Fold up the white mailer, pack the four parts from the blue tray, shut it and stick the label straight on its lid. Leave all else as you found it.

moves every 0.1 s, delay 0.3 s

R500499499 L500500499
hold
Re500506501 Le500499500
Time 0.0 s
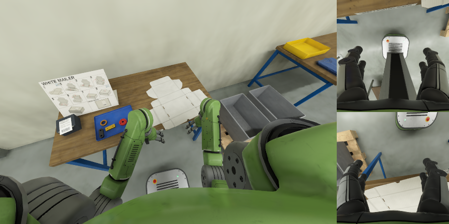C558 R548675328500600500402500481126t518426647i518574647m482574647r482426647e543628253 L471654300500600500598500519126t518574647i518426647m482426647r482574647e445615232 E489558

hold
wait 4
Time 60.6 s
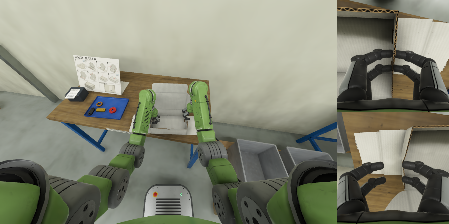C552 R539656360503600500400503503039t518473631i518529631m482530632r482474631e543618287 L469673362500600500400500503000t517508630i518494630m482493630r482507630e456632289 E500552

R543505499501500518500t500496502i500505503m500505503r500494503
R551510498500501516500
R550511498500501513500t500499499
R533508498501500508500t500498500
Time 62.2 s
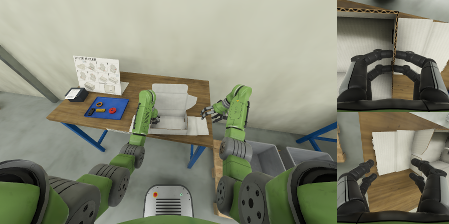C552 R565657359458591501409458503079t518452646i518548647m482547647r482452647e564615288 L468673362500600500400500503000t517508630i518494630m482493630r482507630e455632289 E500552

R498530499 L489507499499500487500
R489523500501500501500 L489506499499500490500t501486490i499523482m499524481r499476482
R478514501 L492506498499500495500
R470506501
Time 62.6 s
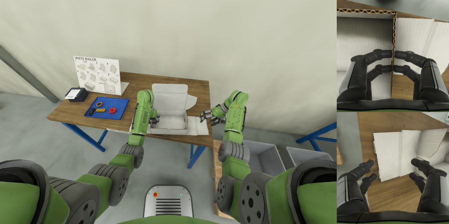C552 R565667359456590502411455504079t518452646i518548647m482547647r482452647e564619287 L468673363506600500400506503000t517508630i518494630m482493630r482507630e454633290 E500552

R469500501500501500500 L497507498499500501500
R476494500500501499500 L500508498499500504500
R485488500500500498500 L503510498499500507500i499523481m499525481r499476482
R491484500500500498500 L505512498500500509500i499523481m499524481r499476482
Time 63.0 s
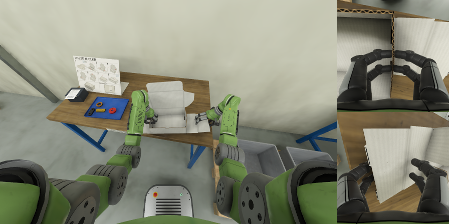C552 R555673360455589502411455504079t518452646i518548647m482547647r482452647e560624285 L466673363513599500401513504000t518508630i518494630m482492630r482507630e451633289 E500552

R490484501499500498500 L505514498500499509500t500486489i500523482m500524482
R483480502 L503513497499499506500
R475475503t500501500 Li500522484
R469476502500500499500 L500513498
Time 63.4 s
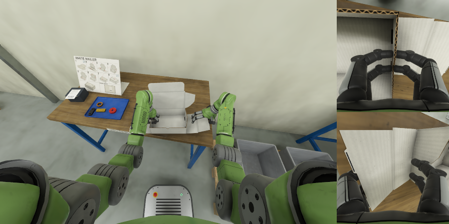C552 R551668360457590502410457504079t518452646i518548647m482547647r482452647e558624286 L468674364504600501400504504000t518509629i518494629m482493630r482508630e454633291 E500552

R464481502500499498500
R462487502r500502500
R462491503i500499500m500499500r500503501
R464495503t500508501i500493500m500493500r500509501
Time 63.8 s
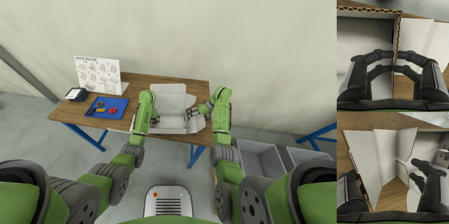C552 R539658361460591503409460504082t518449646i518548647m482547647r482449646e553621287 L468674364500600501400500503000t518510628i518495627m482493630r482508630e455633291 E500552

R468497502t500510500i500490499m500490499r500511500
R473499502500500497500t500508500r500511500
R476500502499501493500t500506500i500493500m500493500r500510500
R480500502499500488500t500496500i500507501m500507501r500496500
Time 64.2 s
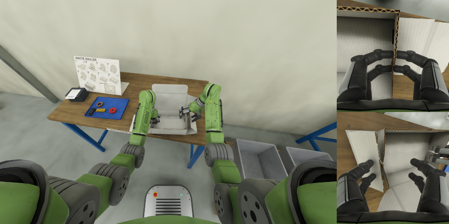C552 R527655362460592502408460504075t518453647i518544647m482544647r482452647e549621288 L469674364501600501400501503000t518510628i518495628m482493630r482507629e455633291 E500552

R482499501499500485500
R482501501500500483500t500491500i500512500m500512500r500489500
R482505501500500483500t500498500i500504500m500504500r500497500 L499510497
R482509501500500484500t500494500i500507500m500507500r500494500 L499506497
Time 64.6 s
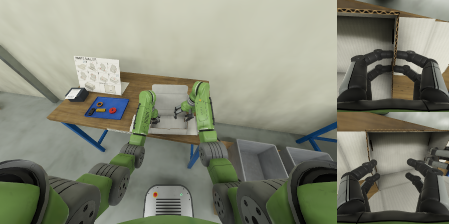C552 R518655362474597501403474504071t518455647i518543647m482543647r482456647e541619289 L469674364501600501400500503000t518510628i518495628m482493630r482507629e456633290 E500552

R483512501499500487500t500497500i500503500m500503500r500497500 L499501497
R486513500499500492500t500493500i500507500m500507500r500493500
R489512500500500496500t500499500i500502500m500502500r500498500 L500501497
R491511498t500494500i500507500m500507500r500494500
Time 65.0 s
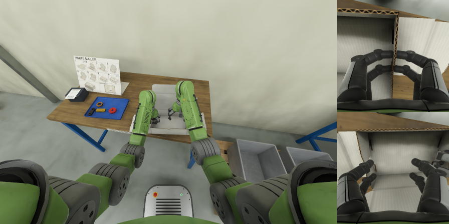C552 R512658362494600500400494505084t518450647i518550647m482550647r482450647e535617290 L469674363500600501400500503000t518509629i518495628m482493630r482507630e456633290 E500552

R493509498
R496505498
Rr500498499
hold
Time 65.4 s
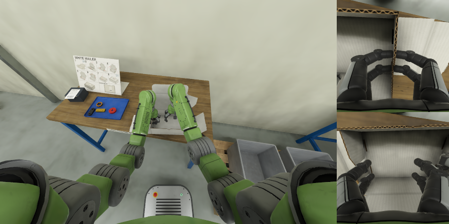C552 R508663361500600500400500505097t518443647i518557647m482557647r482444647e531618290 L469674362500600500400500503000t518509629i518495629m482493630r482507630e456633289 E500552

R500500499
R501497499e500495501 Le500501500
R508481499e503487501 Le500502500
R518465499500499502500
R534467499501499505500
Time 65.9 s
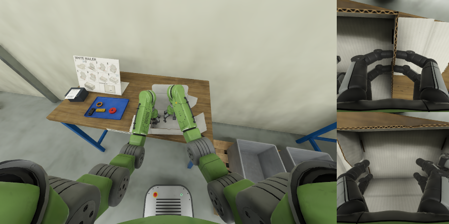C552 R507664361500600500400500504100t518442647i518558647m482558647r482442646e531618290 L469674362501600500400501503000t518509629i518495629m482493630r482507630e456633289 E500552

R548480497500500508500
R556490497500500509500
R557492497500500509500
R557494497500500508500
